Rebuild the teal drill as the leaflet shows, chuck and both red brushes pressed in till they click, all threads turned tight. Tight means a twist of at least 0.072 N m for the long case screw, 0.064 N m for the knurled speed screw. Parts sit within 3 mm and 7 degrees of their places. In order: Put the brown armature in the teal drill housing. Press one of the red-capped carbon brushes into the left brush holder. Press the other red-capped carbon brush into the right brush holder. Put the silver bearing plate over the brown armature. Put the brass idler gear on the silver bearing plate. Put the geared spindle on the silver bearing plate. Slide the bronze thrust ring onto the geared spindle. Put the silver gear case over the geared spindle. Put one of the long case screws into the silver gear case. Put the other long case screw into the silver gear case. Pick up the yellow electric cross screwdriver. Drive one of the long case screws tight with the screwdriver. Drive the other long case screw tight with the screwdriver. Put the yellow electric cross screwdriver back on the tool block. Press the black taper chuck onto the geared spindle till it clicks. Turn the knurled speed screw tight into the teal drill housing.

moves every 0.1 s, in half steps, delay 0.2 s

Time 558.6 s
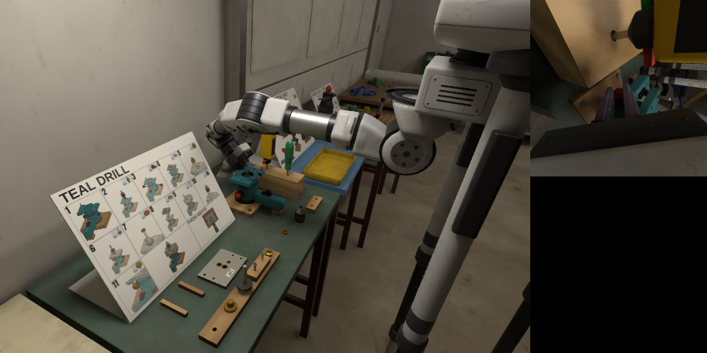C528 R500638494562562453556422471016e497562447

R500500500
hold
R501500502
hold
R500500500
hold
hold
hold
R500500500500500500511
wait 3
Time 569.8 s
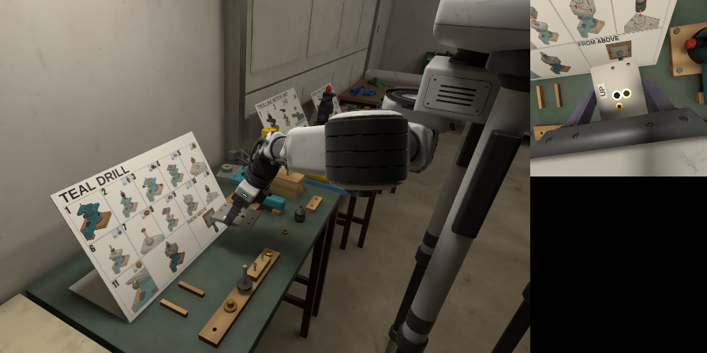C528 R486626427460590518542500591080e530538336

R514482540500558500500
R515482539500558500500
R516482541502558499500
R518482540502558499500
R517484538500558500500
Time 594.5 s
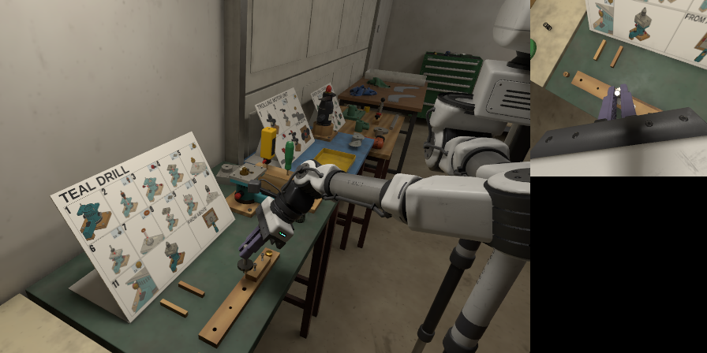C528 R493624389439579491486500599009e575549321

R499452595500524500500e451470528
R499454595500524500500e449472533
R500456597501524502500e447476536
R500458597503524501500e447480540
R500462599500524500500e443480542
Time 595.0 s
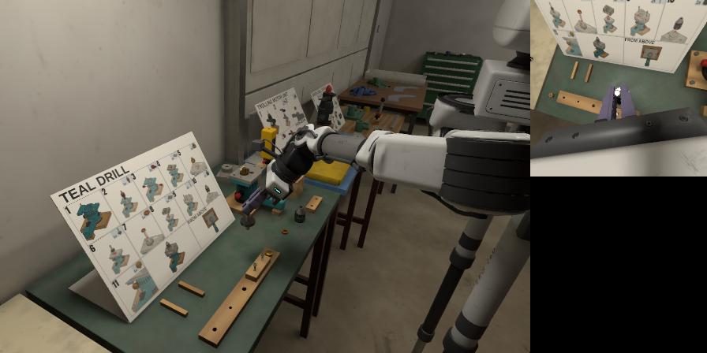C528 R493611413439579504508501600009e563540329

R500464599500526500500e444482548
R499468601500526500500e444484550
R499470601500524500500e438510550
R501474601500524500500e436530549
R502478603502524499500
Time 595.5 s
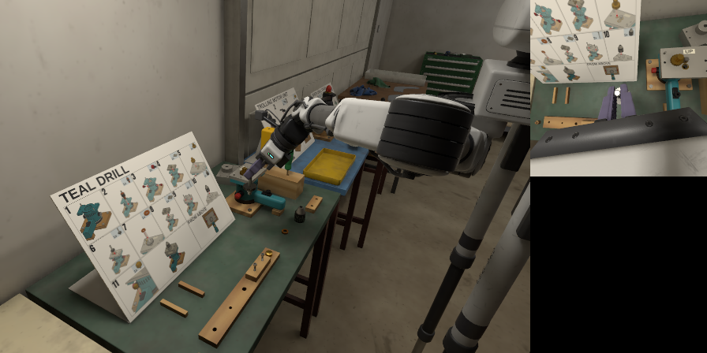C528 R493601440441579518530501595009e549535341

R500486603502524499500
R501492605501524502500
R502506598501520502500
R502516587500516500500
R499518563500510500500
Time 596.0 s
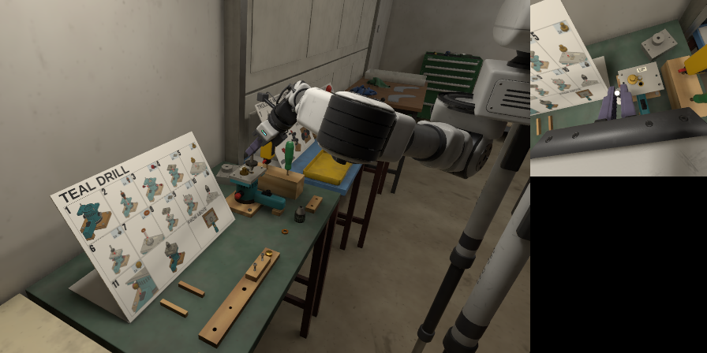C528 R494598468447579530550500587009e533539358

R500516539
R501510519
hold
hold
hold
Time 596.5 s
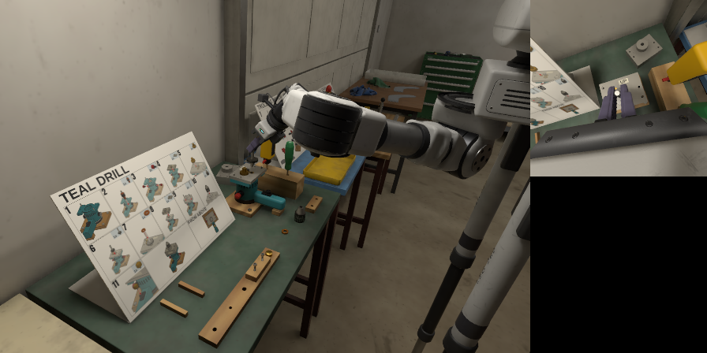C528 R494602480449579534555500583009e525542370

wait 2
R500504500502502499500
R499508498
R499510498
R500510500
R501512502
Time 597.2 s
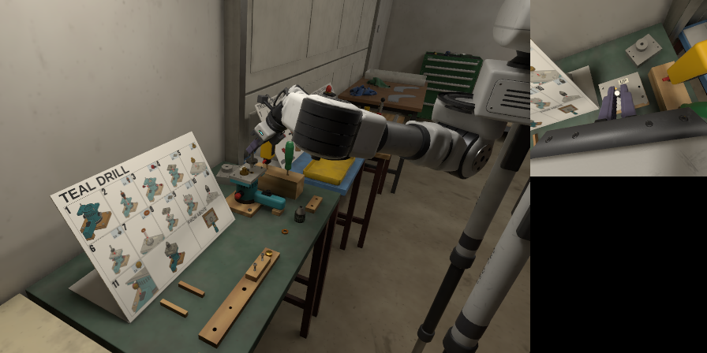C528 R494603480449579535556499583009e525543369

R500512500
R500512500
R502510499
R500510500
R500510500
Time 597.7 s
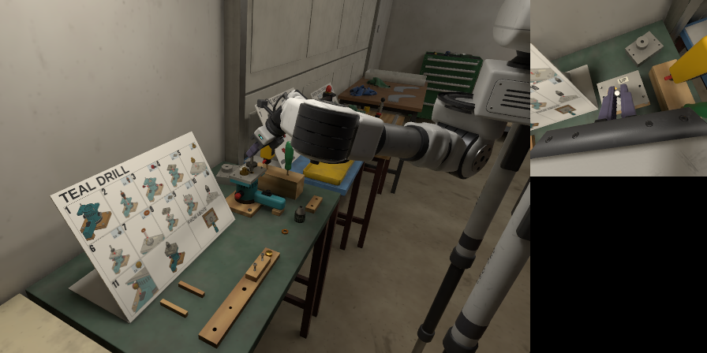C528 R494606480449579535556500583009e524545370

R500512500
R500510500
R500510500
R499506498
hold
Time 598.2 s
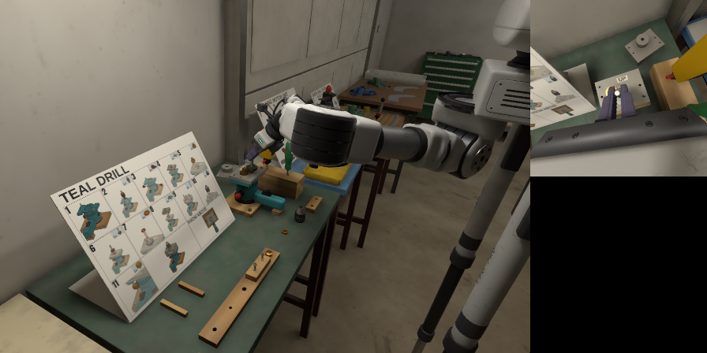C528 R494609480449579535556499583009e524547370

hold
R500500500500500500517
hold
hold
hold
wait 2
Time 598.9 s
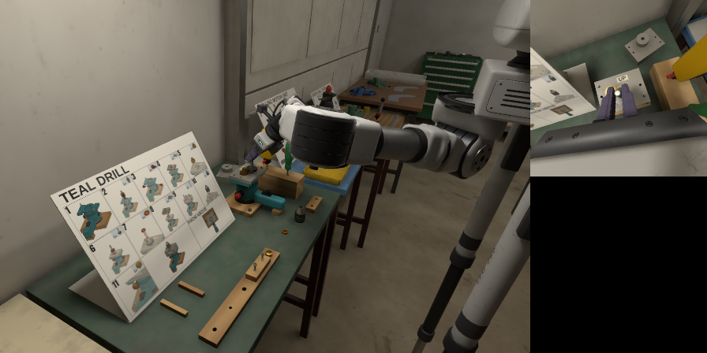C528 R494609480449579535556499583020e524547370

hold
R500494500
R500486500
R503476497500502500500e507478497
R507464491500504500503
R517466478500510500500
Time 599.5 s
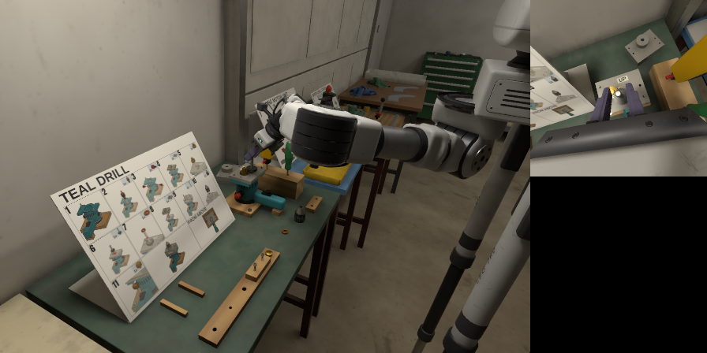C528 R494607480449579535556499583026e524547370

R530482462500520500506
R541508445500528500500
R548530436499532498500
R552546435497534499500
R552556436498536501505e565522419
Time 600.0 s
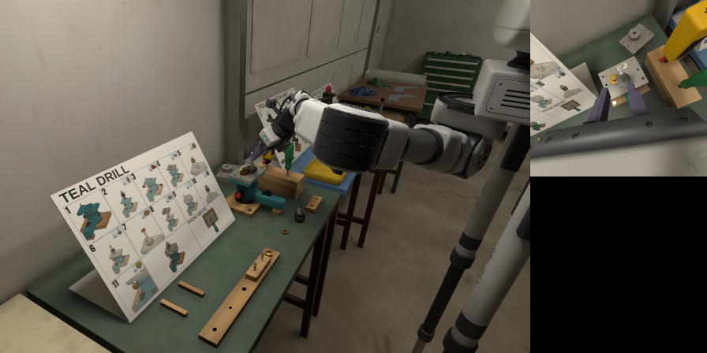C528 R501604470455579543569500573032e531543358

R549564440500536500500e566520427
R546568443499536498500
R543574446499536498500
R541580452499538498503
R535582458499534498500
